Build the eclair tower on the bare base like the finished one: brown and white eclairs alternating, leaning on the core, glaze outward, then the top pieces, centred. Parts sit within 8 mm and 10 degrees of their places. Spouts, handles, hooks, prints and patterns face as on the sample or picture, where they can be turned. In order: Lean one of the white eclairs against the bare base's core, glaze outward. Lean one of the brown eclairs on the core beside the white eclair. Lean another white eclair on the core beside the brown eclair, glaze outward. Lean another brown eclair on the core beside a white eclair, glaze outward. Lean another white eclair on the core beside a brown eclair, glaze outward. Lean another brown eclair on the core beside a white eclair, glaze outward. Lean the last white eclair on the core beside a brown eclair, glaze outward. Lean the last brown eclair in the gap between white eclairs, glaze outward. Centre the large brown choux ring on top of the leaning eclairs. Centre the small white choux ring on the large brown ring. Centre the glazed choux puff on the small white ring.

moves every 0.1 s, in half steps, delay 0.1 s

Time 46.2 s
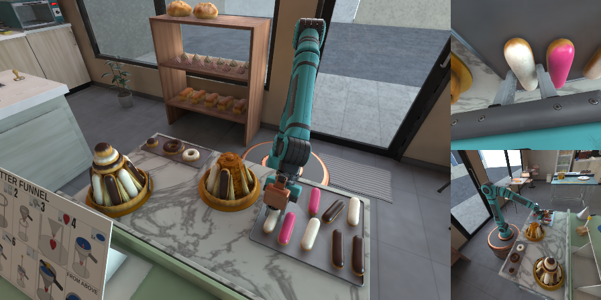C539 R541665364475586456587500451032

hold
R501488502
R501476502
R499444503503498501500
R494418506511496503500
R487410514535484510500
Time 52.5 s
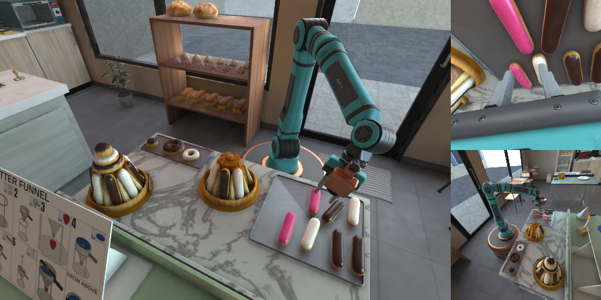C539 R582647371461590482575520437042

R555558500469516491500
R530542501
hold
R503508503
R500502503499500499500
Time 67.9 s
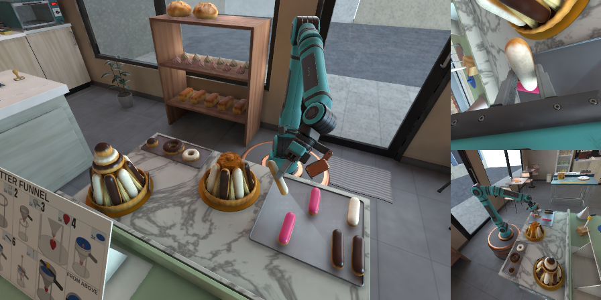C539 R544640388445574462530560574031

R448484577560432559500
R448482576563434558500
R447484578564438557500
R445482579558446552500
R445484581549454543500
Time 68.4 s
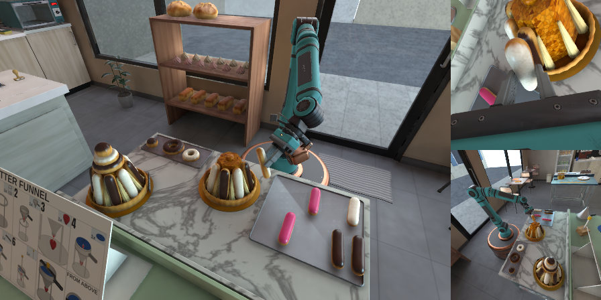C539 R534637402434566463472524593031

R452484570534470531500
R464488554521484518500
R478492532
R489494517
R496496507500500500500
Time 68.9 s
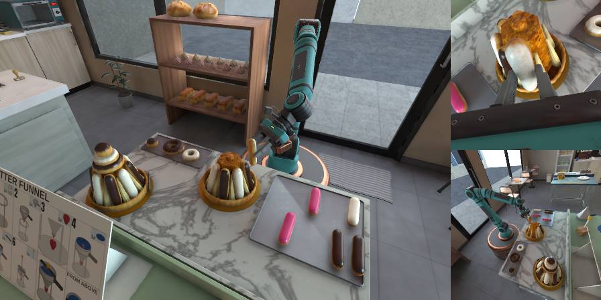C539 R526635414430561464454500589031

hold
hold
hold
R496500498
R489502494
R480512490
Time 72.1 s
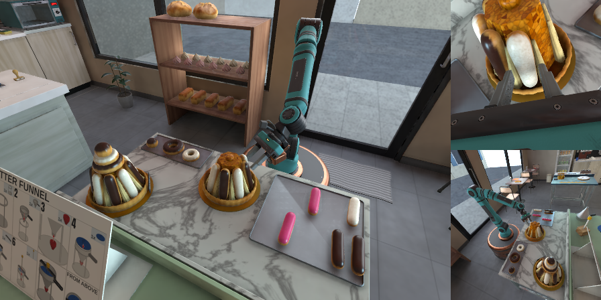C539 R524647413430561463454500589042

R587472446477520479500
R587486416461534462500
R584494403449548449500
R581502399440556441500
R575504401439562438500
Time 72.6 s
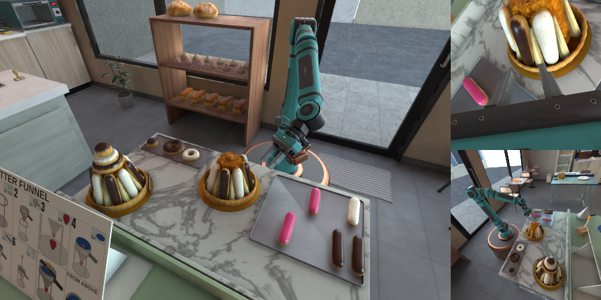C539 R540642403434565463469522593042

R572506401439564437500
R570504401441566435500
R568506401445568435500
R569508402447570434500
R568508403450572434500
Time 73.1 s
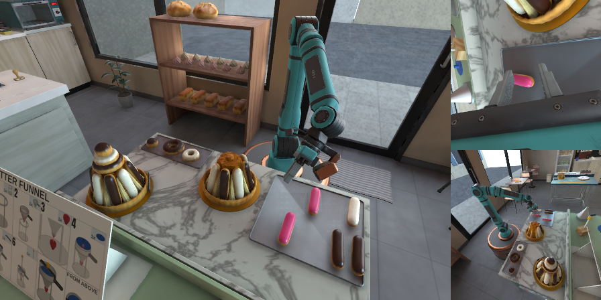C539 R554643384447575460526559577042

R568510403452572435500
R567510403455572433500
R565512403457574433500
R565512403460576433500
R566516403463576433500
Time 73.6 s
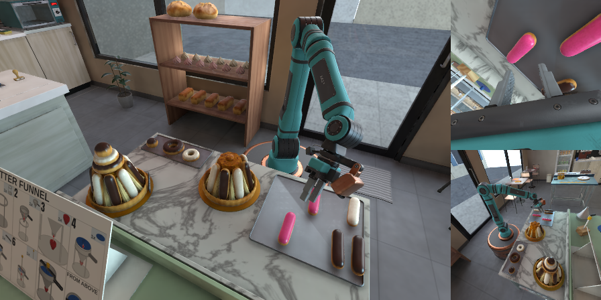C539 R567645364462582458580552530042

R567520404468576432500
R567530403471570436500
R566542407477562445500
R556550420483546458500
R538550447491528473500
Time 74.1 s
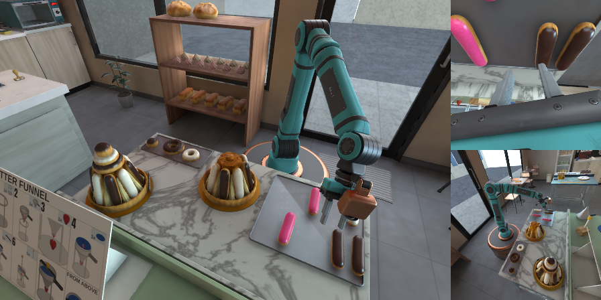C539 R580650345478586454596512476042

R520538472
hold
hold
R501500502498500501500
hold
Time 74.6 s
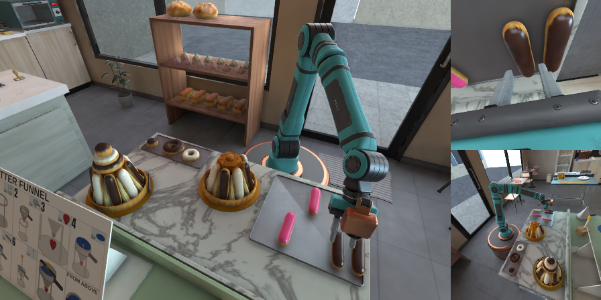C539 R586657338482587454593500464042

hold
hold
hold
R499502503
R497506503
R496510501
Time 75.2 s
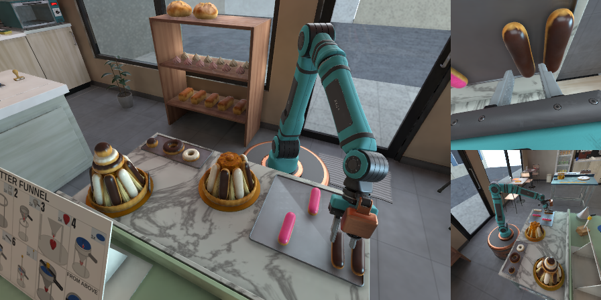C539 R586658338482586453593500464042

R496512501
R498512501
R499514503
R499514503
R499514503
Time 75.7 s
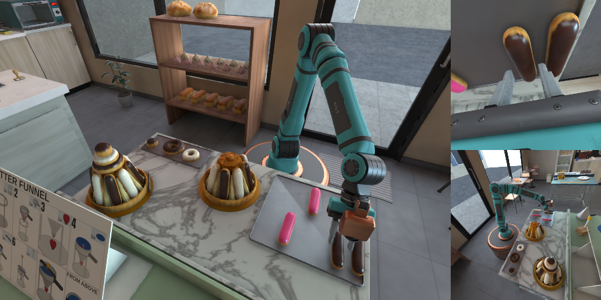C539 R585661337482586453593500464042

R499514503
R499512503
R499512503
R499512503
hold
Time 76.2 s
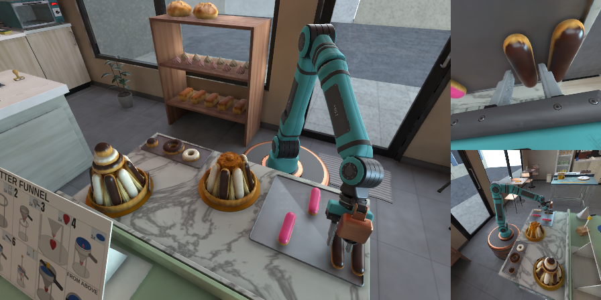C539 R585664338482586453593500464042

R501504502
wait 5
R499496503
R497496503
hold
hold
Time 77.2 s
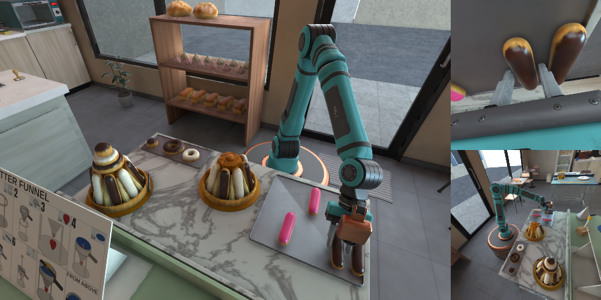C539 R585665338482586453593500464042

hold
hold
R499496503500500500488
hold
hold
hold
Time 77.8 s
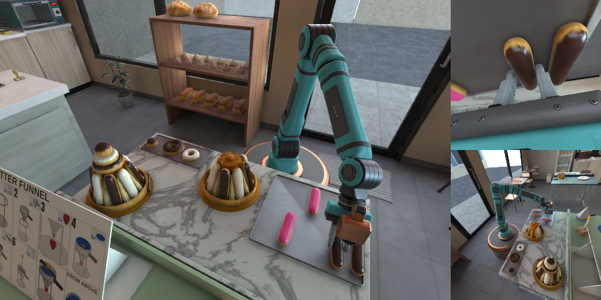C539 R585665338482586453593500464032

R501492502
R501484502
R500466504
R498444507
R493424533499506496500
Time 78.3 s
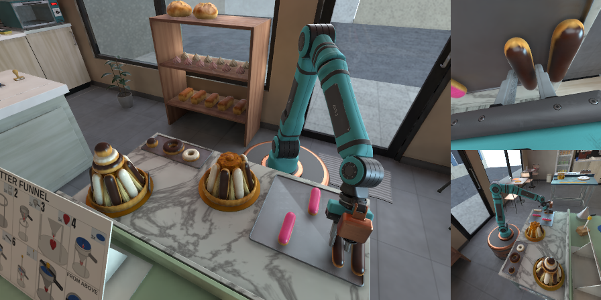C539 R585662338482586453593500464031

R486410570494518490500
R478410603486536480500
R470420621478558468500
R464438624472574460500
R459452618470584452500
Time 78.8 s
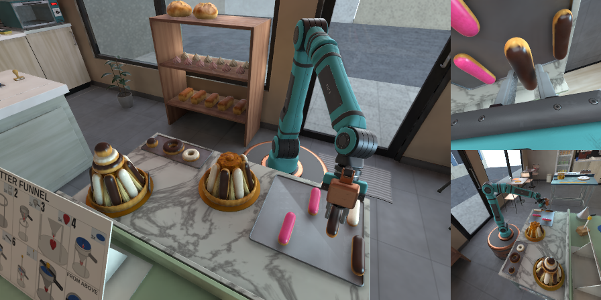C539 R582647353482585450583486446031

R453460613468586449500
R451464608467586446500
R445468606465584445500
R443470604467584444500
R438474601467582443500
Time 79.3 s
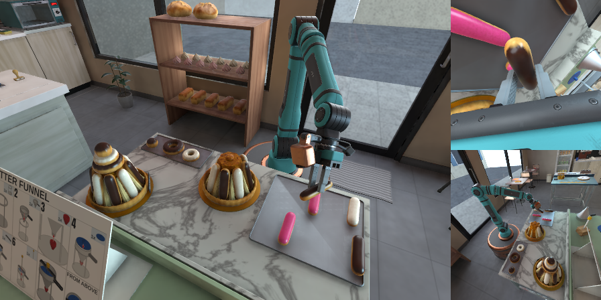C539 R572639375480580443530449419031

R436476600467582441500
R430480598465580439500
R425480596465580438500
R421484591466578436500
R418486589465576435500
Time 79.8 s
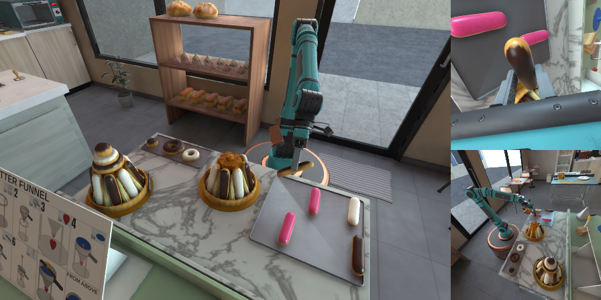C539 R559635394479574436462433436031

R414488585466576433500
R410490583465574432500
R407490578466574431500
R403494574464572430500
R399494569466568433500
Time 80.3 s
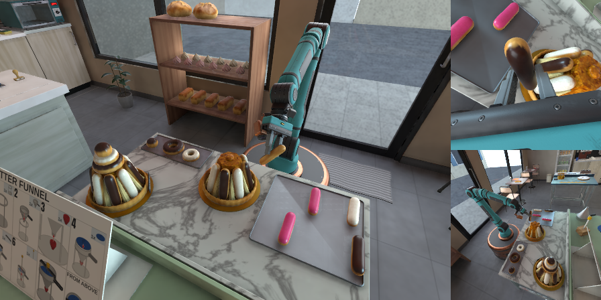C539 R541634410478568430412455483031

R395498564469560438500
R394500559472552444500
R390504552480540454500
R392508546485530468500
R415508532492518481500
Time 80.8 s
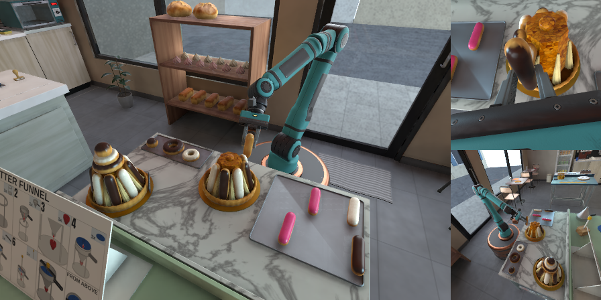C539 R521634422477563426403494524031

R447506519
R477502507
hold
hold
hold
hold
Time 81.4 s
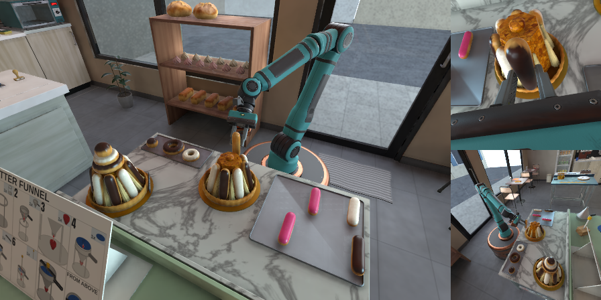C539 R512635425476562425405500530031

hold
hold
R501500502
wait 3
R501498496
R498502488
R495510478
R493522473
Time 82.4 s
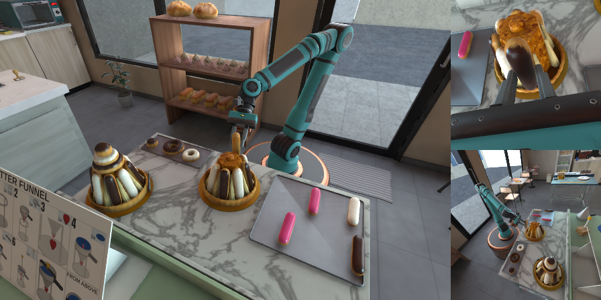C539 R512635424476562425405500530031

R493542477
R496560482
R497564490
R501556496
R500538500
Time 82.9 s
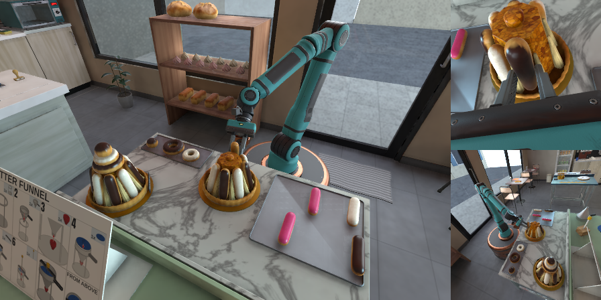C539 R511644420477562425405500530031

R501526502
R501512502
hold
hold
hold
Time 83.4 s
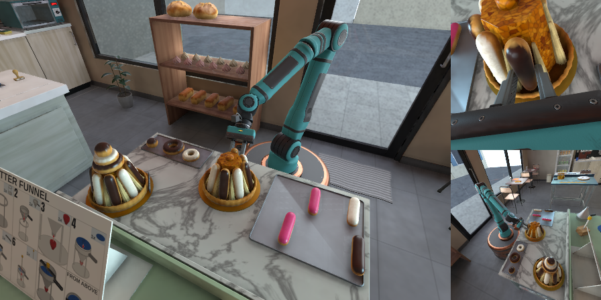C539 R511649420476562425405500530031

R501498502500500500511
hold
hold
hold
R502496506
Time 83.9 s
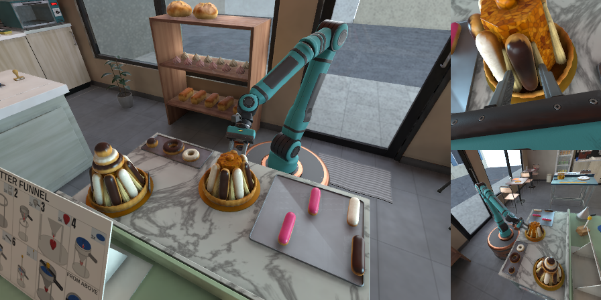C539 R511650420476562425405500530042

R504490511
R510478524
R516462543
R533454544501498502500
R558454530504496505500
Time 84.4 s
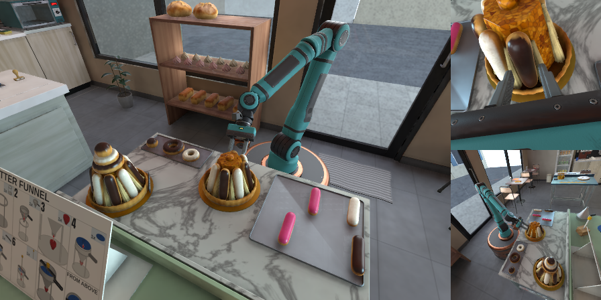C539 R512647422477562425405500530042

R582466501509486514500
R597478476515476529500
R605486461520464540500
R605492452525454551500
R604496450530444559500
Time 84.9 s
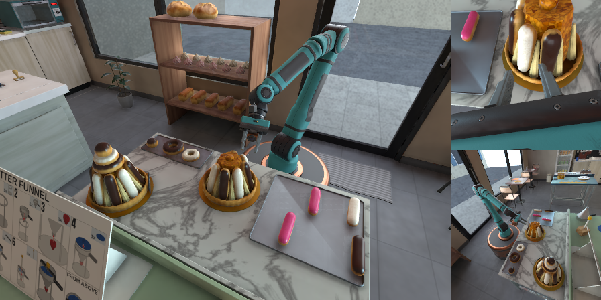C539 R526641423476564427403486520042

R602498448533436564500
R601500445535432566500
R601500441536430568500
R602502441537428567500
R601502440537426567500
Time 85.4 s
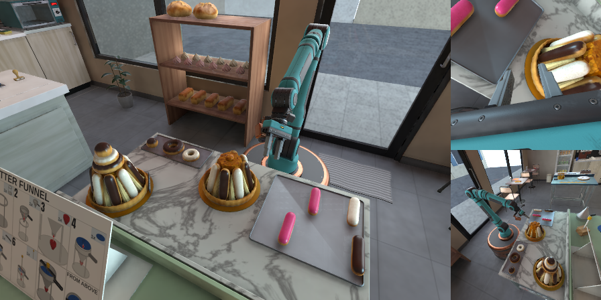C539 R547641413476570433419448474042

R602506439538426563500
R601506437537424562500
R601506438538424561500
R600508438538422559500
R600510438538420558500
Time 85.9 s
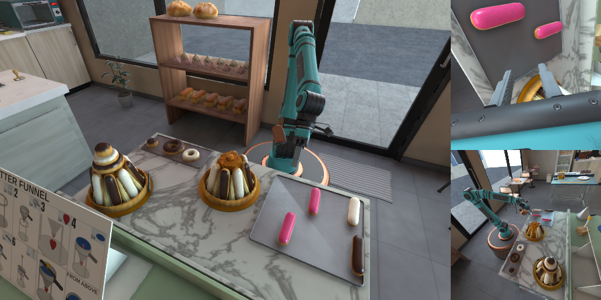C539 R566642401476576440472435429042

R600512437538418556500
R599512438537418553500
R598514437537418552500
R598518438537418551500
R600522436537416548500
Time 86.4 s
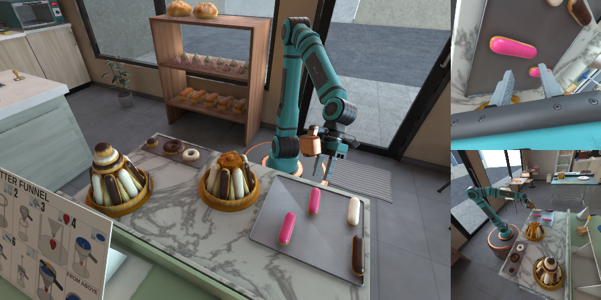C539 R586644388476582448538458417042

R602528434537416547500
R601538432531426538500
R598548435524442530500
R576552451516462518500
R548548468508480509500
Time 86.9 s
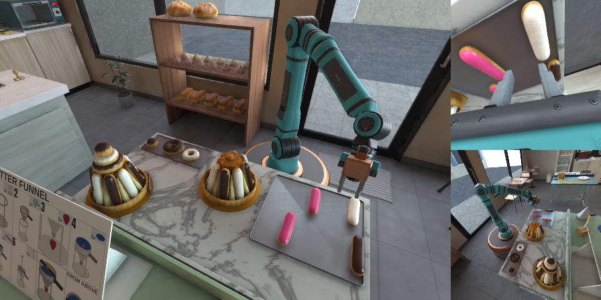C539 R605651375476586455583494445042

R521532488
R508516498500496500500
R501504502
hold
hold
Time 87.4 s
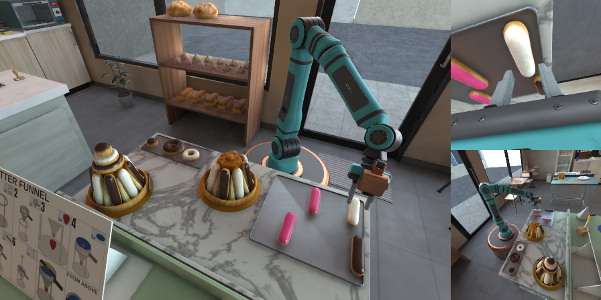C539 R612657371477587456588500453042

hold
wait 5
R497502504500502500500
R496506502
R496510502
R498512501
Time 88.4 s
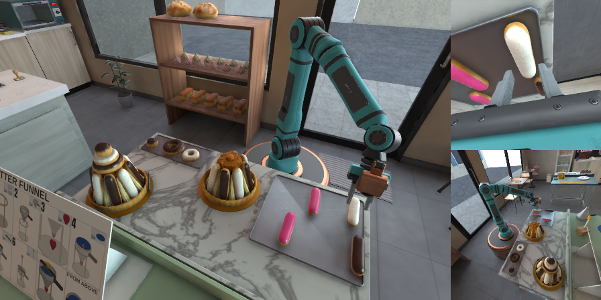C539 R611658371477587456588500452042

R499512503
R499512503
R499510503
R501510502
R501510502
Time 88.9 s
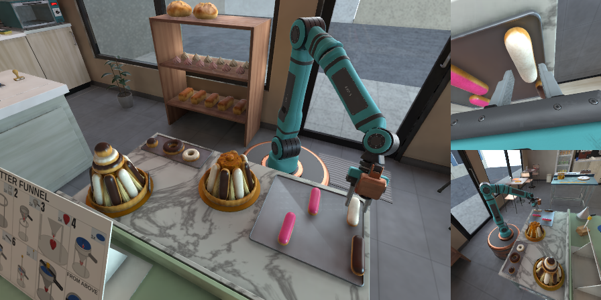C539 R611661371476587456588500452042

R501512502
R499512503
R499512503
R499512503
R498510501
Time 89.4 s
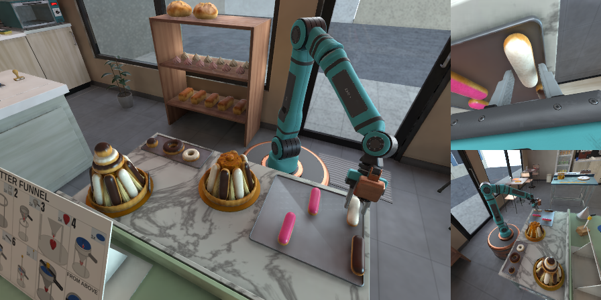C539 R611664371477587456588500452042

hold
hold
R499498503
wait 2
R499498503500502500487
hold
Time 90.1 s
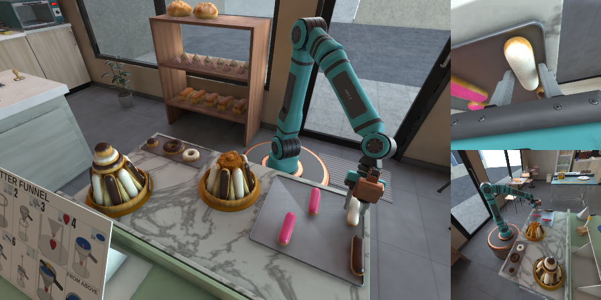C539 R611665371476587456588500452042

hold
hold
R499494503
R499486503
R499472503
R498450505
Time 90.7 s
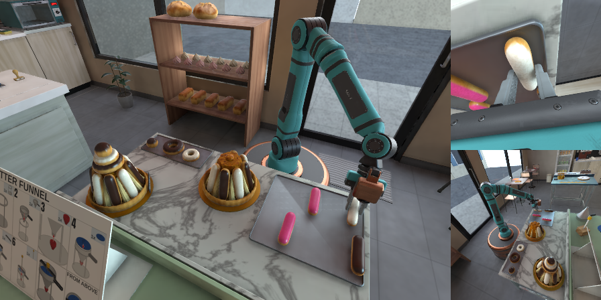C539 R611665371476587457587500452030

R491432521
R475418555497504495500
R457416592493512488500
R439420621486526476500
R424428633483540462500
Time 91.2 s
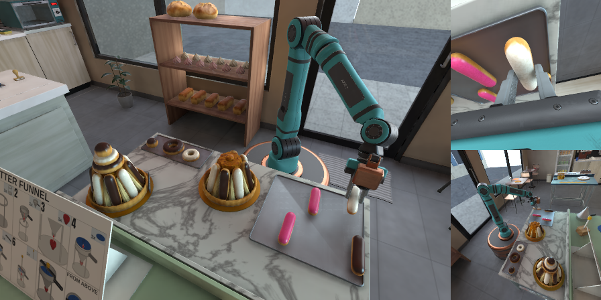C539 R609653377477587456587498450030

R415440633480552449500
R411448624479558442500
R410456611480558441500
R410462600483556443500
R415470586486550449500
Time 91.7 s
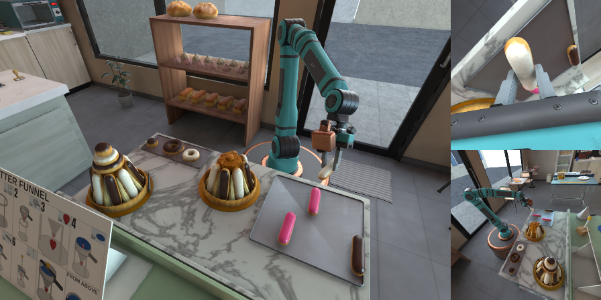C539 R592641401490586450560465428030

R417474574488544453500
R423478565492540457500
R422480557494538458500
R424482550495536460500
R422484547495536462500
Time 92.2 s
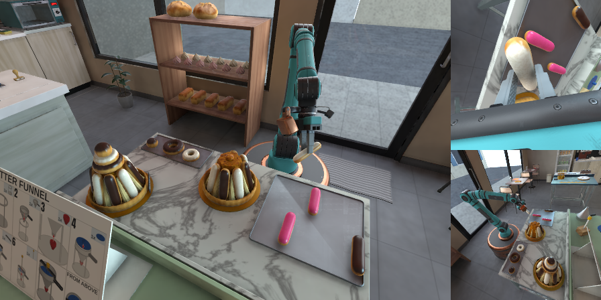C539 R576636416503583444520445419030

R420484542496534461500
R419486538497534460500
R416488535499534460500
R415490533500534460500
R408492530500534457500
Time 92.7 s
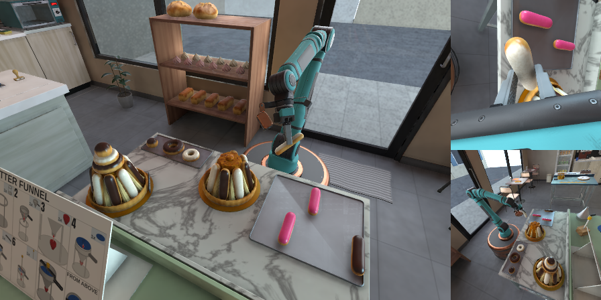C539 R561633425512579440485442420030

R402492528502536454500
R394494525503536450500
R379494520504540443500
R363496516505544434500
R347498506508548428500
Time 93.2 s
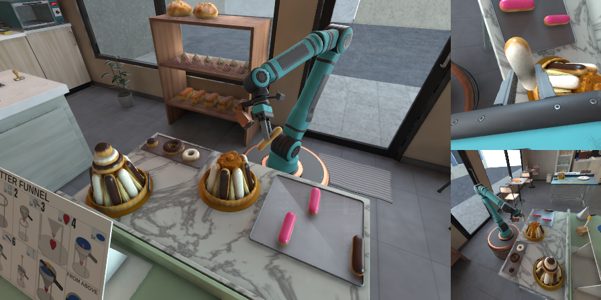C539 R542631430521574436449453428030

R339502498509548425500
R333508485509542432500
R332514474510536442500
R353516467507524458500
R384518464506514475500
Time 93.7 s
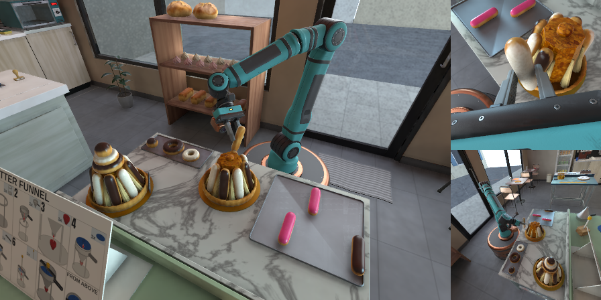C539 R511632429534564431415489448030

R429514472501506489500
R464508483
R489504492500502500500
R499500497
hold
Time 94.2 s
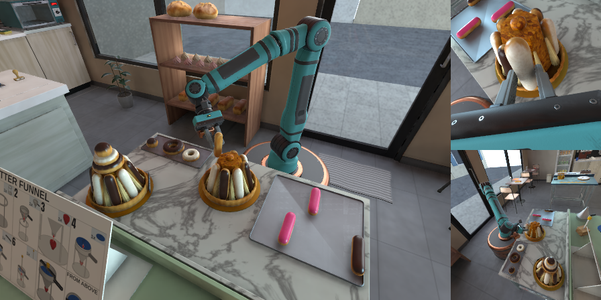C539 R495635424536562430411500454030

hold
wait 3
R504498500
R506498501
hold
hold
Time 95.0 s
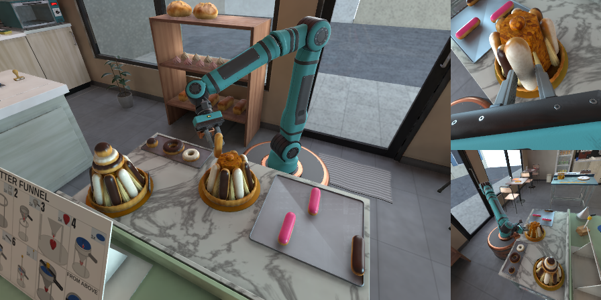C539 R495635424536562430411500454030

hold
R505498494
R506502488498500499500
R511510479
R514522473496500498500
R515544476
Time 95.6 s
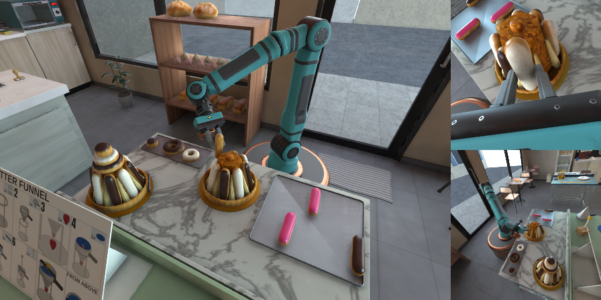C539 R496636422536561430411500454030

R512560481496502498500
R507564490
R505554496
R504538497
R503524499
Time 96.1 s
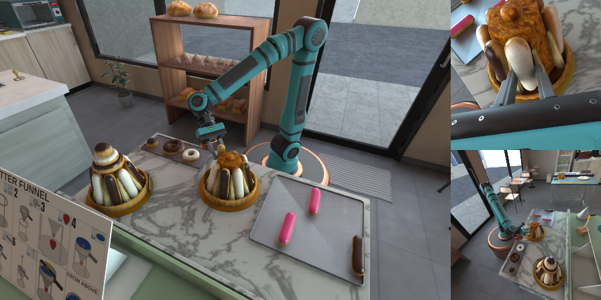C539 R497646419537560429411500455030

R502512501
hold
hold
hold
R502498501500500500512
